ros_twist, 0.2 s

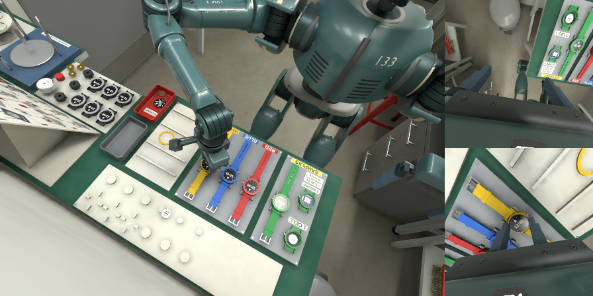R 439 -191 24, 0 -1 -100, -55 -84 1, 40. L 343 232 179, 0 0 -100, 0 -100 0, 110. Base. Camera 676 -68 622, -44 -17 -88, -51 85 9

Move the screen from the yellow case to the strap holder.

right_twist: {linear: {x: -0.002, y: -0.007, z: 0.065}, angular: {x: 0.00, y: 0.00, z: 0.00}}
right_gripper: {position: 0.037}
left_twist: {linear: {x: 0.000, y: 0.000, z: 0.000}, angular: {x: 0.00, y: 0.00, z: 0.00}}
left_gripper: {position: 0.110}
cmd_vel: {linear: {x: 0.000, y: 0.000}, angular: {z: 0.00}}
